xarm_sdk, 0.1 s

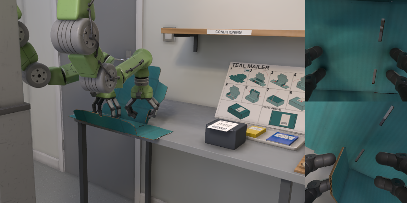R 481 -115 844, 10 3 -99, -49 87 -2, 49, tips 18 -33 132, 18 32 131, -18 32 131, -18 -34 131. L 458 79 817, 1 -1 -100, 0 100 0, 94, tips 18 55 147, 18 -55 146, -18 -54 147, -18 55 146. Base. Camera -557 -908 1211, 79 57 -22, 58 -81 2
right.set_servo_cartesian([481.1, -115.2, 844.0, -178.6, 5.9, -150.5])
right.set_gripper_position(330)
right.move_thumb(18.4, -32.5, 131.6)
right.move_index(18.4, 32.4, 131.3)
right.move_middle(-18.4, 32.2, 131.0)
right.move_ring(-18.4, -34.2, 131.4)
left.set_servo_cartesian([457.8, 78.9, 816.9, -179.7, 0.8, 179.9])
left.set_gripper_position(631)
left.move_thumb(18.4, 54.7, 146.6)
left.move_index(18.4, -55.0, 146.4)
left.move_middle(-18.4, -54.4, 146.7)
left.move_ring(-18.4, 54.7, 146.4)
base.move(0.0, 0.0, 0.0)

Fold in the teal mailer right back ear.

right.set_servo_cartesian([483.8, -90.0, 839.2, -179.2, 5.1, -169.5])
right.set_gripper_position(329)
right.move_thumb(18.4, -32.6, 131.0)
right.move_index(18.4, 32.3, 131.2)
right.move_middle(-18.4, 31.6, 130.7)
right.move_ring(-18.4, -31.8, 130.8)
left.set_servo_cartesian([454.5, 80.2, 799.4, -180.0, 0.2, 179.3])
left.set_gripper_position(616)
left.move_thumb(18.7, 54.0, 146.6)
left.move_index(18.4, -53.5, 148.3)
left.move_middle(-18.4, -54.4, 147.0)
left.move_ring(-18.4, 40.0, 148.4)
base.move(-0.1, 0.1, 0.0)
